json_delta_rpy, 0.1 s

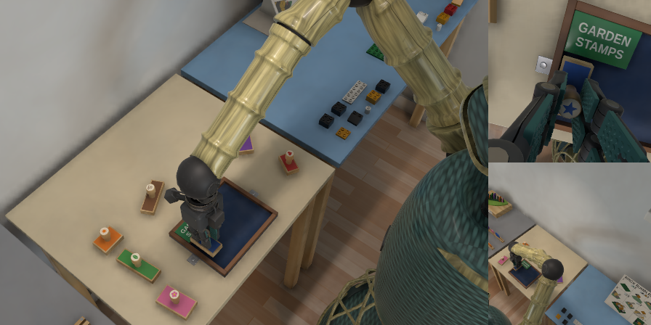R 575 172 81, -1 1 -100, -20 -98 -1, 17. Camera 246 648 1170, 25 -52 -81, -90 -44 0

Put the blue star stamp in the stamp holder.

{"arm": {"position": {"x": 0.9, "y": 0.3, "z": -3.1}, "rotation": {"roll": -0.4, "pitch": -0.2, "yaw": 0.0}, "grip": 0.08}}
